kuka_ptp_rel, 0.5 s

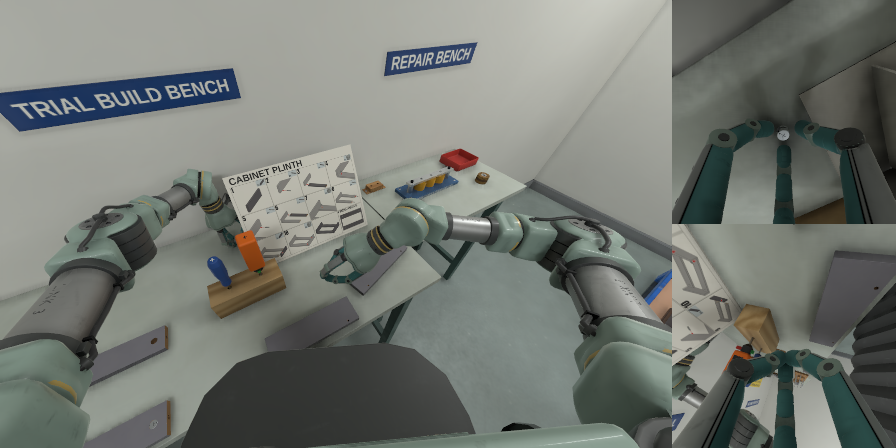R joints 71 42 -84 120 -109 55 61, 411 -6 140, 0 71 -71, -100 4 4, 0, tips 0 -5 147, 7 6 147, -6 6 147. L joints 76 26 -92 35 -110 87 -81, 651 314 19, 2 -10 -99, 45 -89 10, 28, tips 0 23 146, 18 -11 146, -19 -11 146. Torso joints 444. Base. Camera 108 -5 621, 70 -5 -71, -7 -100 0

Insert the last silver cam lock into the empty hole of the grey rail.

L: PTP_REL {A1 -0.07, A2 -0.06, A3 0.01, A4 -0.27, A5 0.07, A6 -0.06, A7 -0.20}
L: GRIP(19.9)
L: SET_thumb({thumb_x 0.0, thumb_y -3.4, thumb_z 0.0})
L: SET_index({index_x -2.7, index_y 1.8, index_z 0.1})
L: SET_middle({middle_x 3.4, middle_y 1.9, middle_z 0.2})
